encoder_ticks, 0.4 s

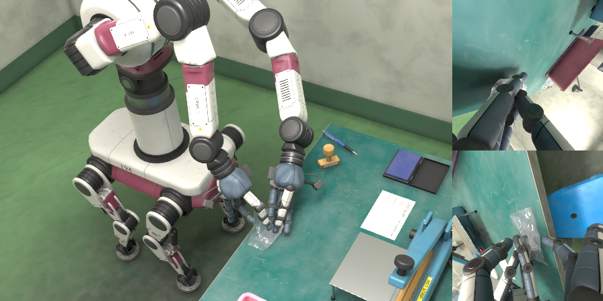R joints 136 -8 -13 116 -18 29 -142, 617 -297 45, 57 -7 -82, -78 24 -57, 49, tips 0 -35 145, 23 99 132, 0 33 147, -23 102 129. L joints 91 -14 63 39 -16 -20 135, 673 -277 42, 22 -82 -53, 57 -33 75, 0, tips 0 -20 143, 23 -9 155, 0 -30 158, -23 -9 156. Torso joints 146. Camera 1226 -1113 1268, -46 56 -69, 83 54 -12
3595,1956,1901,3369,1842,2381,437,49,0,-35,145,23,99,132,0,33,147,-23,102,129,3080,1884,2765,2487,1865,1815,3583,0,0,-20,143,23,-9,155,0,-30,158,-23,-9,156,146

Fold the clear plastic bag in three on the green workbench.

3596,1956,1901,3369,1842,2381,437,50,0,-34,145,23,103,129,0,33,147,-23,102,130,3080,1884,2764,2486,1864,1814,3583,0,0,-35,134,23,-9,155,0,8,150,-23,-9,156,146
